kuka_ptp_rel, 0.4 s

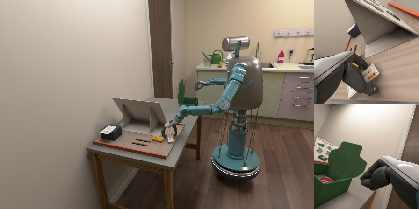R joints -15 40 6 119 108 -24 -48, 441 -241 137, 47 61 -64, 72 16 68, 0, tips 13 40 123, 22 48 125, 4 50 125. L joints 30 45 3 62 39 -56 0, 534 596 27, 0 0 -100, -93 -36 0, 66, tips 15 -6 125, 21 -87 126, 4 -88 125. Torso joints 281. Base. Camera 205 1804 771, 30 -88 -37, -95 -31 -6

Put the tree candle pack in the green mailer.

R: GRIP(0.3)
L: PTP_REL {A1 -0.05, A2 -0.03, A3 -0.01, A4 -0.02, A5 0.00, A6 0.08, A7 0.01}
L: GRIP(56.4)
L: SET_thumb({thumb_x 0.0, thumb_y -4.5, thumb_z 0.0})
L: SET_index({index_x 0.0, index_y 6.5, index_z 0.0})
L: SET_middle({middle_x 0.0, middle_y 7.5, middle_z 0.3})
